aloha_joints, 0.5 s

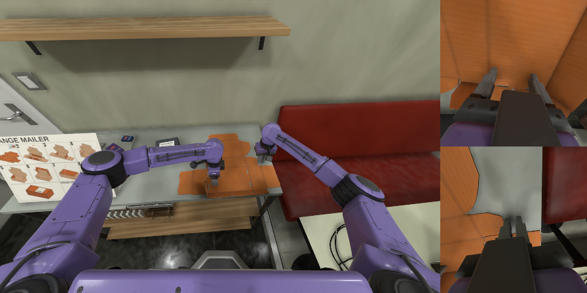R joints 62 34 110 72 -80 -105 63, 586 -221 12, 0 0 -100, 8 -100 0, 14. L joints 79 21 81 88 -73 -92 9, 486 29 15, 0 1 -100, -100 -5 0, 70. Torso joints 809. Base. Camera 124 0 661, 65 0 -76, 0 -100 0
[1.376, 0.358, 1.409, 1.529, -1.272, -1.601, 0.164, 0.74, 1.080, 0.599, 1.922, 1.262, -1.397, -1.826, 1.103, 0.14, 0.809, 0.000, 0.000, 0.000]

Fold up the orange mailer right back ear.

[1.364, 0.353, 1.405, 1.517, -1.278, -1.592, 0.154, 0.74, 1.072, 0.637, 1.980, 1.274, -1.282, -1.782, 1.025, 0.15, 0.808, 0.000, 0.000, 0.000]
